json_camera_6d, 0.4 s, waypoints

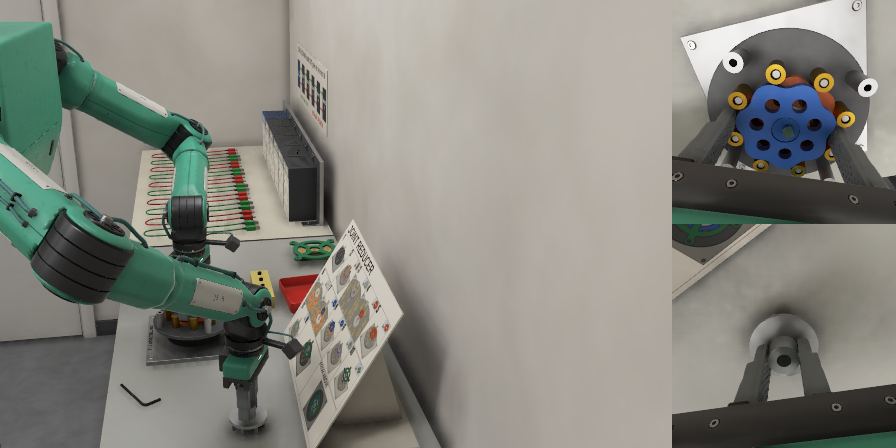R -156 326 1354, -2 93 37, -21 36 -91, 26. L -307 171 1635, -2 93 37, -19 36 -91, 92. Base. Camera 843, 1 -93 -37
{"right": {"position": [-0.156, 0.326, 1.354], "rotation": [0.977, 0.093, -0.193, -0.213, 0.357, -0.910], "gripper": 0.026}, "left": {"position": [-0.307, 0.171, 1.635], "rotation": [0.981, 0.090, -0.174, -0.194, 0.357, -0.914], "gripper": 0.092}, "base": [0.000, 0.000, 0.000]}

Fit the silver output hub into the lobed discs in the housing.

{"right": {"position": [-0.156, 0.323, 1.353], "rotation": [0.977, 0.094, -0.192, -0.213, 0.357, -0.909], "gripper": 0.000}, "left": {"position": [-0.306, 0.169, 1.634], "rotation": [0.981, 0.090, -0.173, -0.194, 0.359, -0.913], "gripper": 0.103}, "base": [0.000, 0.000, 0.000]}
